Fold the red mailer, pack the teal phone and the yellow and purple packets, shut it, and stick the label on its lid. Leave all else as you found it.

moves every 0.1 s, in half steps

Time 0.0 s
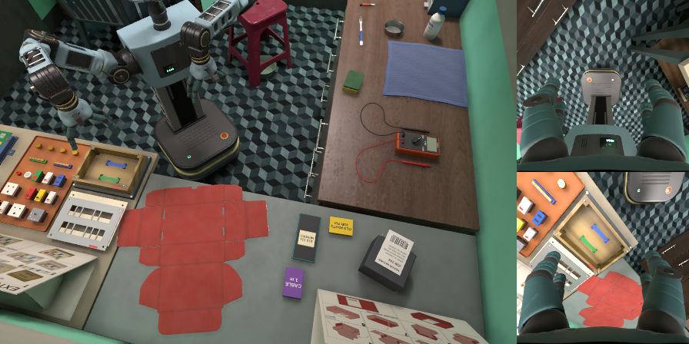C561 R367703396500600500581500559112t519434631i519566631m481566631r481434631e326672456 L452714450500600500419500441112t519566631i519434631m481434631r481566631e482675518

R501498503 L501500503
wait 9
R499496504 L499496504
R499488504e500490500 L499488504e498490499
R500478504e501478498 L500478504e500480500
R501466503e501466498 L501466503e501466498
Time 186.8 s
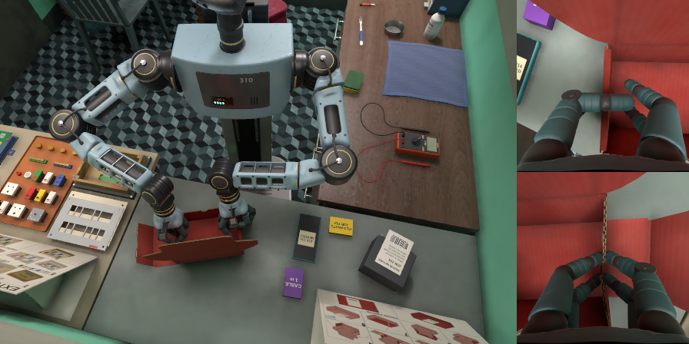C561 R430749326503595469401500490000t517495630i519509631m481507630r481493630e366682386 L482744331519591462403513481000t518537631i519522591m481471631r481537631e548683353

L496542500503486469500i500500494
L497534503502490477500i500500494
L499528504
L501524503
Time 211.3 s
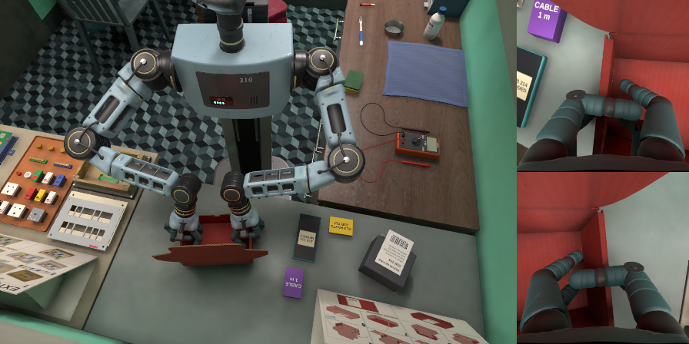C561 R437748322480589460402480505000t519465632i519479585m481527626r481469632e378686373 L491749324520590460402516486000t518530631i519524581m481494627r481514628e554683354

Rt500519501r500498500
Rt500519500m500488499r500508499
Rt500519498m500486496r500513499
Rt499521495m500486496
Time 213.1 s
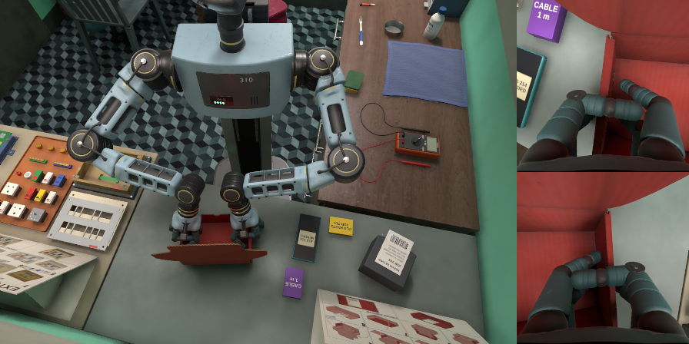C561 R438748322476588460403476504000t519492631i519480585m481511627r481482632e380687372 L491749324520590461402515486000t518530631i519525581m481494627r481515628e554683354

R494510498t500504499i500499500
R494512498t499506498i500498500e503500497
R494516498t499509497i500497500e503500497
R496518499t499514494i500497500
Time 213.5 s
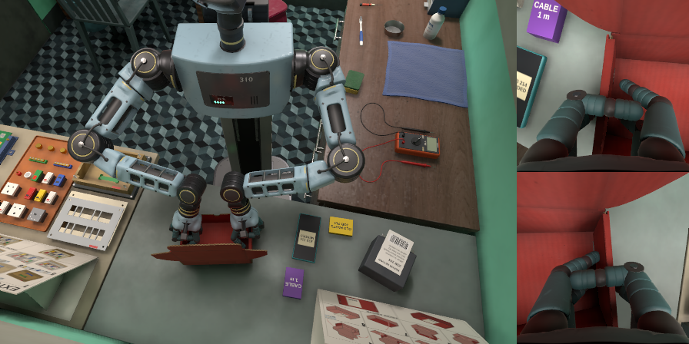C561 R437749322475588459403474505000t518490632i519479584m481510627r481482632e381686371 L491749324520590461402515486000t518530631i519525581m481494627r481515628e554683354

R496520499t500519492
R496520499t500522489i500497501
hold
hold
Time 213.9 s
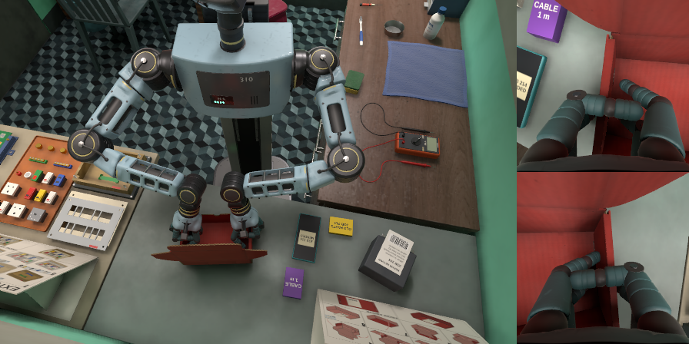C561 R437749322475588459403475505000t518491631i519479584m481511627r481482632e381686371 L491749324520590461402515486000t518530631i519525581m481494627r481515628e554683354

hold
hold
hold
hold
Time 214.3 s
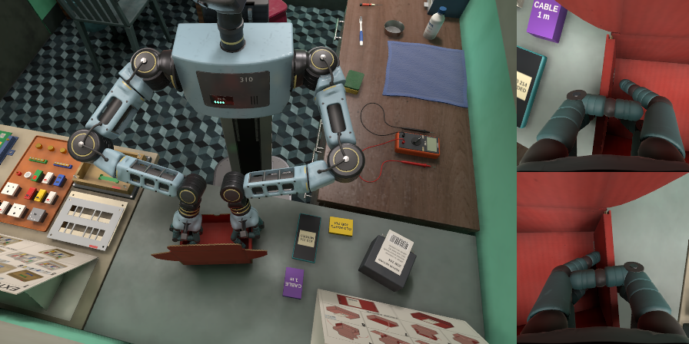C561 R437749322475588459403475505000t518491631i519479584m481511627r481482632e381686371 L491749324520590461402515486000t518530631i519525581m481494627r481515628e554683354

hold
R496520499
R496524499
R496526499
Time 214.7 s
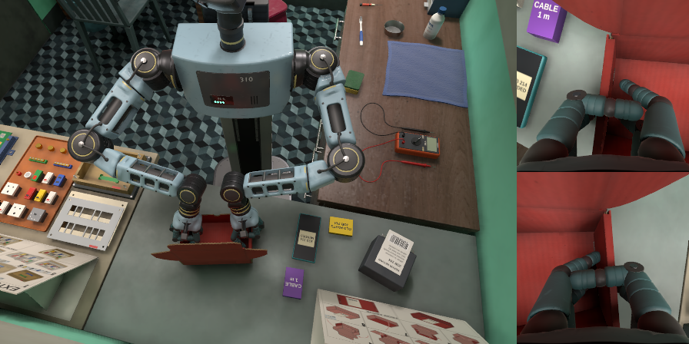C561 R437749322475588459403475505000t518491631i519479584m481511627r481482632e381686371 L491749324520590461402515486000t518530631i519525581m481494627r481515628e554683354

R494528498t501507498i500500501
R494528498t502510496
Rt502514494i500499502
Rt502517492i500498504
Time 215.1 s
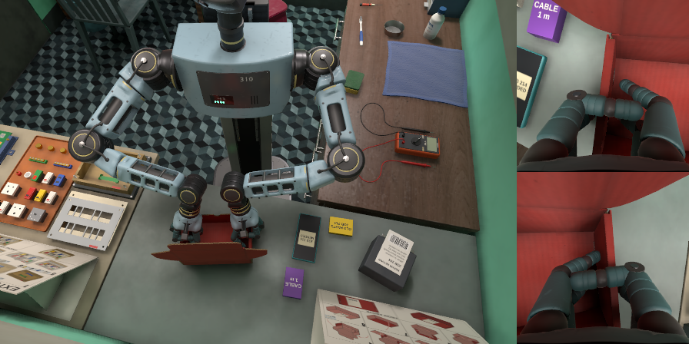C561 R437749322475588459403475505000t519491631i519480583m481511627r481482632e381687371 L491749324520590461402515486000t518530631i519525581m481494627r481515628e554683354

Rt501520490
Rt501523488
hold
hold
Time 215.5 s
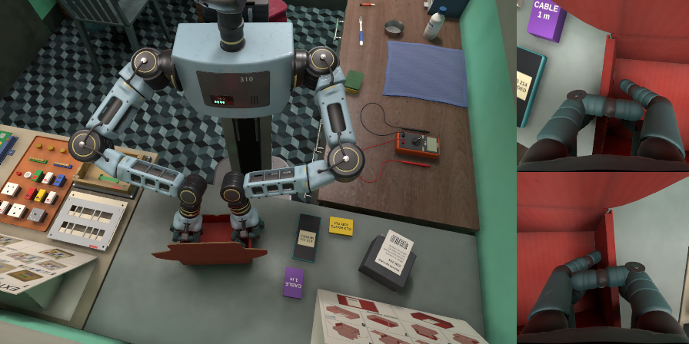C561 R438749322475588459403475505000t519492631i519480583m481512627r481482632e381687371 L491749324520590461402515486000t518530631i519525581m481494627r481515628e554683354

Rt500494500i500498502m500508499r500491499
Rt500491500i500497503m500507498
Rt500490500i500496502m500507498
Ri500497503m500509499
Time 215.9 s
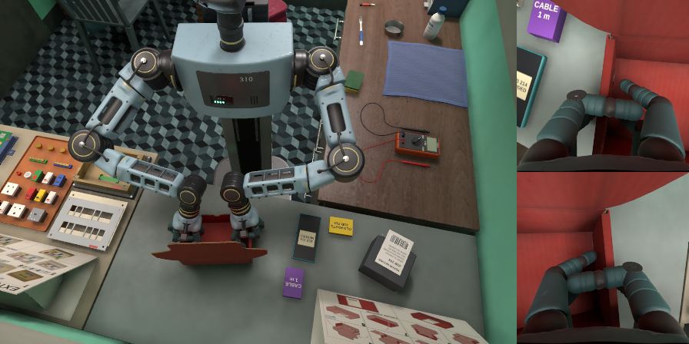C561 R437750322474587459403475506000t519483631i519478580m481519625r481474631e381687371 L491749324520590461402516486000t518530631i519525581m481494627r481515628e554683354

Rt500502500i500498505m500506501r500498500
Rt500506500i500500507m500503501
Rt500506500i500502509
Ri500503511
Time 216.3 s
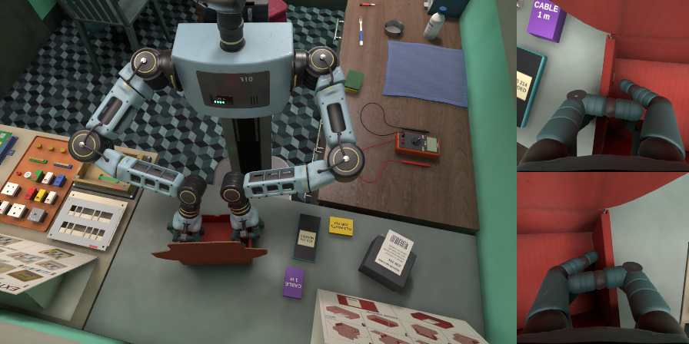C561 R437750322474587459403475507000t519487631i519479580m481523626r481473631e381687371 L491749324520590461402515486000t518530631i519525581m481494627r481515628e554683354

Rt500504500i500504512
Rt500506499i500504511
Rt500506499i500504511
Ri500503510
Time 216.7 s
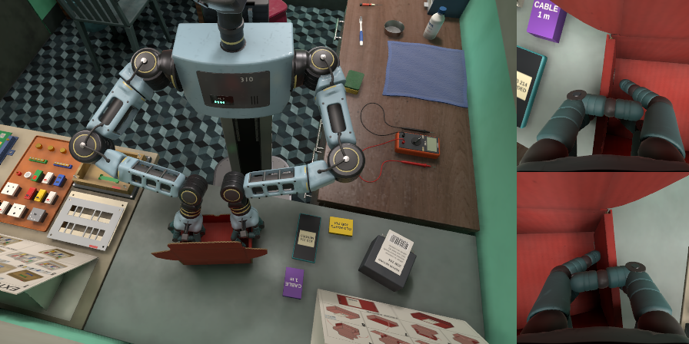C561 R438750322474587459404474507000t519490631i519481582m481523626r481473631e382687371 L491749324520590461402515486000t518530631i519525581m481494627r481515628e554683354

Ri500501508
Rt500502498i500499506
Rt500484500i500498505m500503503r500497500
Rt500486498i500497503
Rt500485498i500497503m500504503
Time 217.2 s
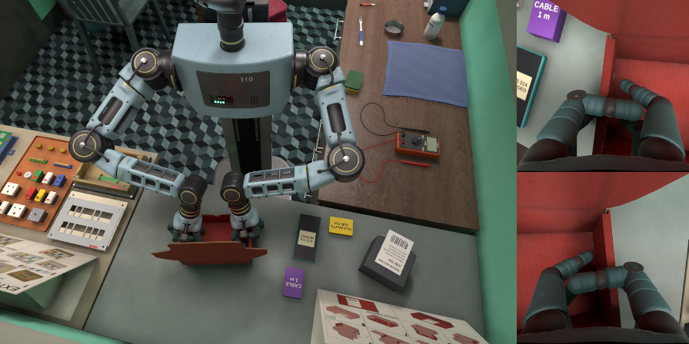C561 R437750322474587459404474507000t519478630i519479579m481526629r481471631e382687371 L491749324520590461402515486000t518530631i519525581m481494627r481515628e554683354

Rt500487500m500505503
Rt500493501i500498505
Ri500500507m500502501
Rt500501501i500501509
Ri500503511
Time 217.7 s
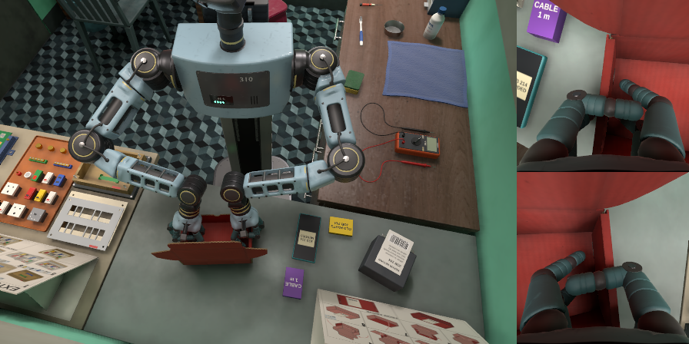C561 R437750322474587459404475507000t519469631i519479579m481530631r481471631e381687371 L491749324520590461402515486000t518530631i519525581m481494627r481515628e554683354

Ri500504511
Ri500504512
hold
Ri500502509
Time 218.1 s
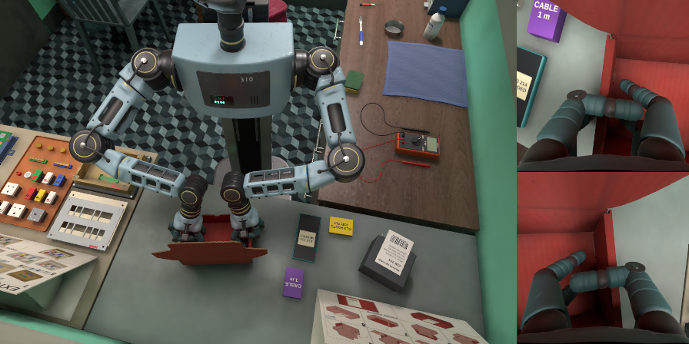C561 R438750322474587459404474507000t519470631i519481581m481530631r481471631e382687371 L491749324520590461402515486000t518530631i519525581m481494627r481515628e554683354

Ri500501508
Ri500500507
Ri500499506 Li500494505m500494501r500503499
Ri500498505 Li500494504m500491500r500509499
Ri500498505 Lm500493498r500508498
Ri500498505 Li500495509m500492500r500508499
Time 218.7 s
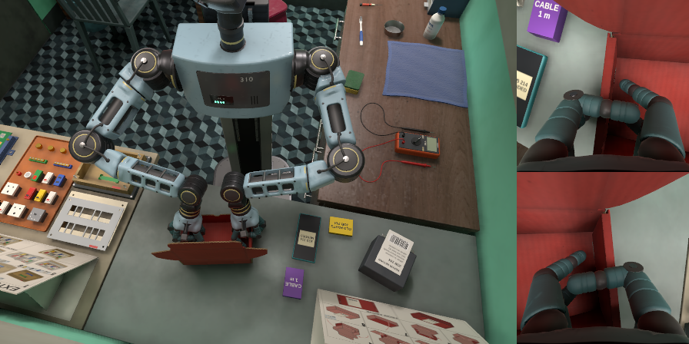C561 R437750322474587459404474507000t519470631i519479579m481530631r481471631e382687371 L491750324521590461402516486000t518530631i519521578m481487626r481522627e554683354

Ri500499506 Li500495513m500489501r500511500
Ri500500507 Lm500487502r500508501
Ri500501508 L505510498i500495512m500488501r500505501
Ri500502509
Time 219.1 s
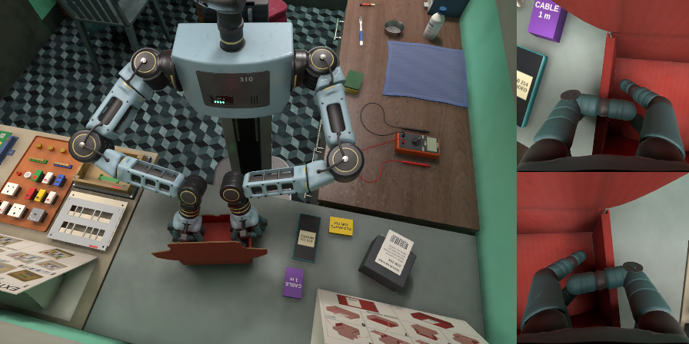C561 R437750322474587459404474507000t519470631i519479579m481530631r481471631e382687371 L491750325521589460402516486000t518530631i519519581m481474628r481530628e553683354

Ri500502510 Li500497510
Ri500502510 Li500499508
Ri500502510 Li500500507
Li500501505
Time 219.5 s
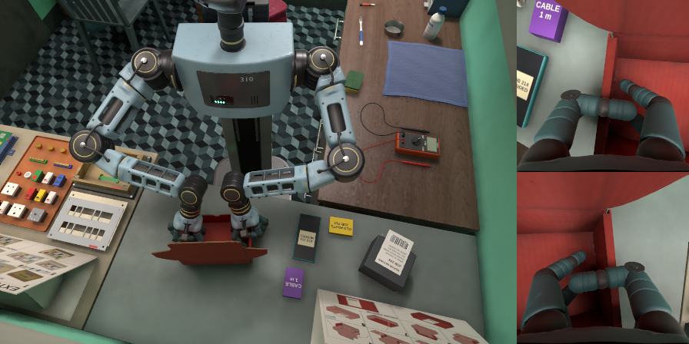C561 R437750322474587459404474507000t519470631i519480581m481530631r481471631e382687371 L491750324521589460402516486000t518530631i519520581m481471628r481531628e553683354

Ri500501509 Li500502505
Ri500500508
Ri500500507
R494510500502498494500i500499506 L499500497i500500508
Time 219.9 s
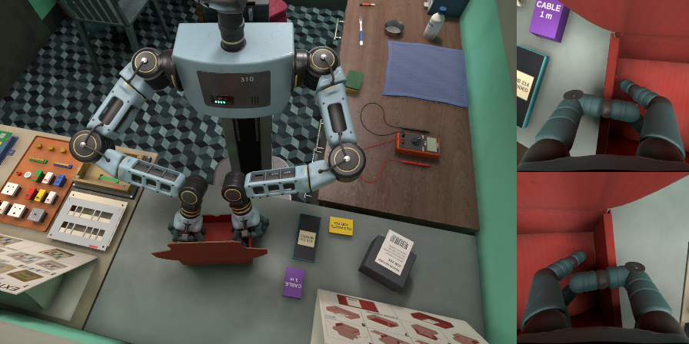C561 R438750322474587459404474507000t519470631i519480581m481530631r481471631e382687371 L492750324520589460402516486000t518530631i519522580m481471628r481531628e554683354

R494490500502496488500i500498505 L499480497501502503500i500498509
R492464499503490475500 L501456498500506511500i500497511
R490438498503482458500i500498505 L501434503500516528500i500497509
R497412501502480456500i500500502 L500416506499518532500i500500501m500500502r500499502
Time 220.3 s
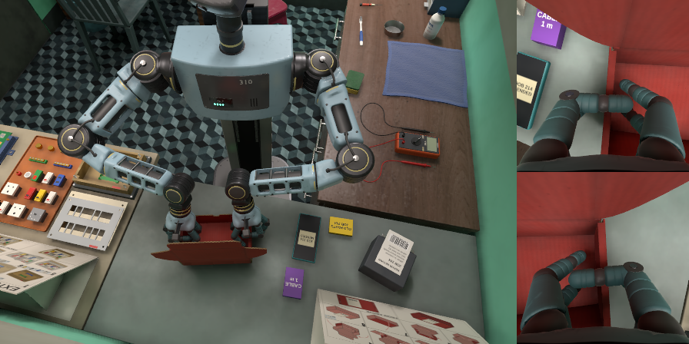C561 R436744321491591460401490500000t519470631i519478586m481530631r481470631e375684375 L491743324510591460401507491000t518530631i519519591m481471628r481531628e559680354

R506398502501486468500i500500499 L498408506500514523500i500501496m500499503
R509412499t499500500 L496420500i500502494r500499502
R508446496 L495452496
Ri500501499 L497480497
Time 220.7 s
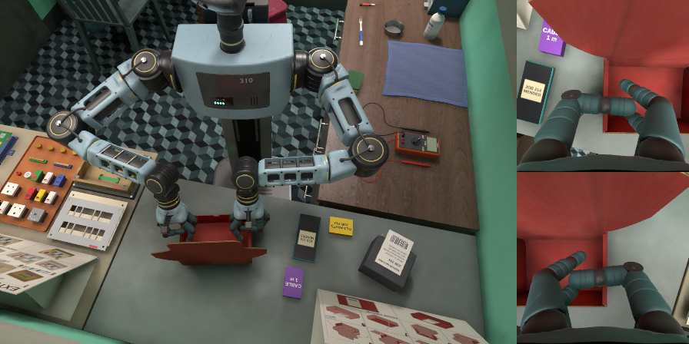C561 R438731321502592460400500495000t519470631i519478585m481530631r481470631e369678380 L490731324502592460400500496000t518530631i519521585m481470631r481530630e565675355

Lr500500501
hold
hold
hold
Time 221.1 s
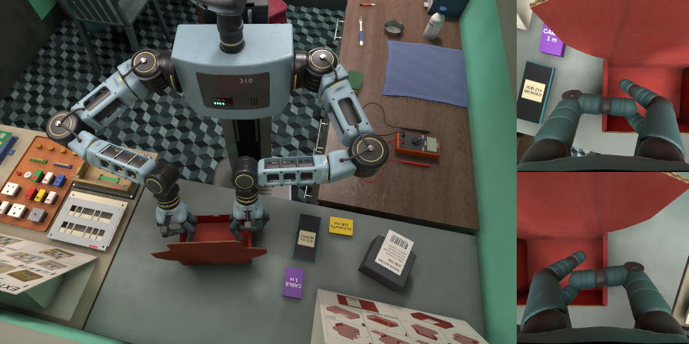C561 R438730321502592460400500495000t518470631i519479584m481530631r481470631e369678379 L490730324502592460400500496000t518530631i519521585m481470631r481530631e565675355

hold
Lt500509499i500465540m500490500r500509500
Lt500521500i500427546m500478500r500521500
Lt500531500i500420537m500468500r500532500
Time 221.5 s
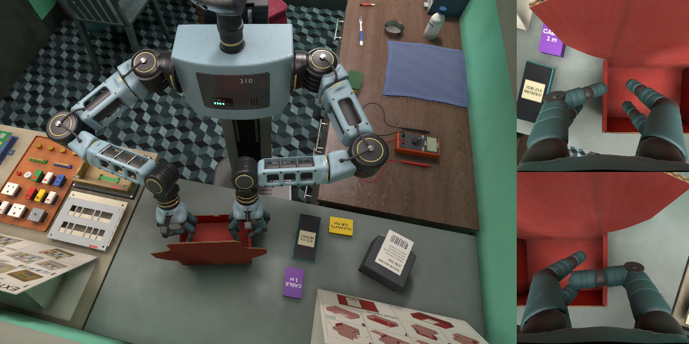C561 R438731321502592460400500495000t518470631i519479584m481530631r481470631e369678379 L490730324502592460400500496047t518545632i519482628m481457631r481543632e565675355

Lt500525500i500438513m500473500r500527500
Li500467499
Lt500506499m500492499r500508499
hold
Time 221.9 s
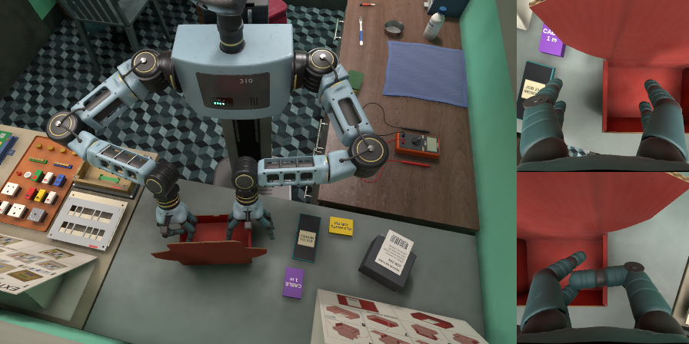C561 R438731321502592460400500495000t518470631i519479584m481530631r481470631e369678379 L490730324502592460400500496112t518565631i519437632m481435631r481564631e565675355

hold
Li500498500
R484478509500506500500 L525502503504504500500t500494500i500505500m500505500r500495500
R452438518503518499500 L566508506515510499500
R425402529503528499500 L602512506527516497500t500495500m500505500r500495500
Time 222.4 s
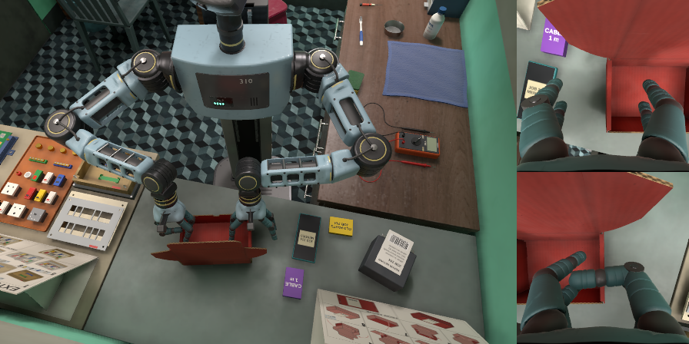C561 R435727322501592460400500499000t518470631i519479584m481530631r481470631e368676381 L494731324501593462400501498106t518561631i519438631m481438631r481562631e569674357

R409382536504534500500 L625514509533520497500t500499500i500501500m500502500r500499500
R404376539506536500500 L631514509536522496500t500493501i500509502m500510502r500491502
R402374538506536500500 L632514507537522497500t500499500i500501500m500501500r500499500
R400374537506536500500 L630516506537522497500t500495501i500507501m500507501r500493501
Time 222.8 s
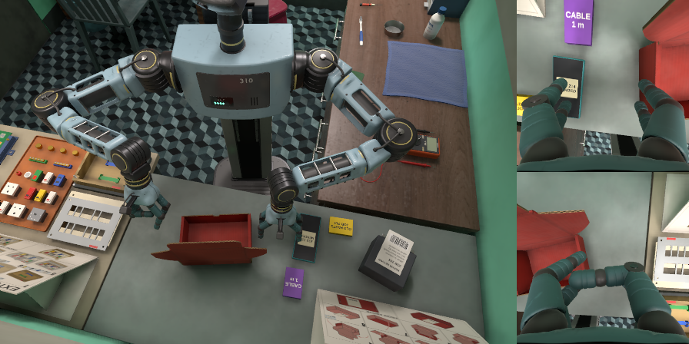C561 R419707328494593463402501518000t518470631i519479584m481530631r481470631e360668392 L515734325499598481401501510096t518556632i519444632m481444632r481557632e585673367

R400374539508538501500 L630516506536522496500t500503500i500497499m500497499r500502499
R417396533506532500500 L607512506529520498500
R449434521 L566506506518512498500t500503499
hold
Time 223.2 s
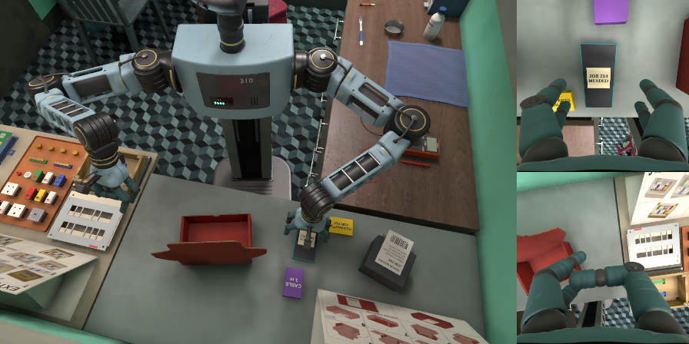C561 R406691333488594467406501535000t518470631i519479584m481530631r481470631e357663399 L532736327499600498402499521100t518558632i519442632m481442631r481557632e593672375

R492492504
hold
hold
L501500503
